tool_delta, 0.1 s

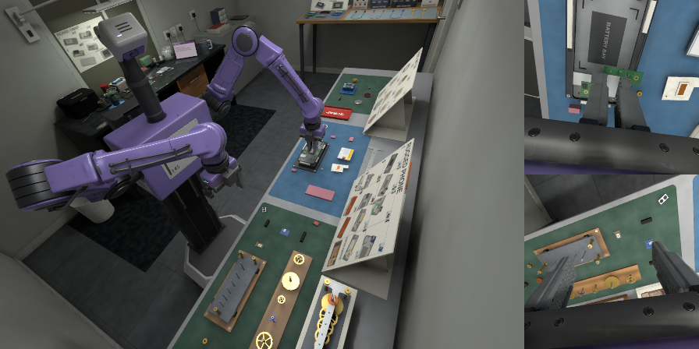R -177 542 458, 0 100 0, 60 0 80, 94. L 123 729 842, 1 100 0, 88 -1 -47, 14. Base. Camera 801, -10 71 70, 99 14 0

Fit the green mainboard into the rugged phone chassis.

R500500500500500500500 L475483514501499500496 B500500500
